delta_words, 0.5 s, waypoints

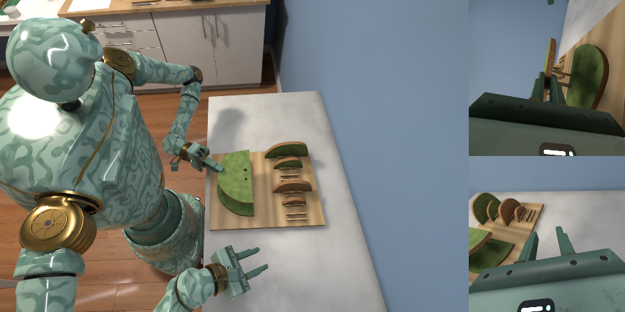R 35 702 99, 79 49 37, 43 0 -91, 36. L -81 730 391, 84 2 -54, -4 100 -2, 11. Base. Camera 855, -4 85 52, 100 4 0

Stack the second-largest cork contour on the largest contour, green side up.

R right 0 L right 5 down 14 away 1 tipaway 1 tipright 1 close 11
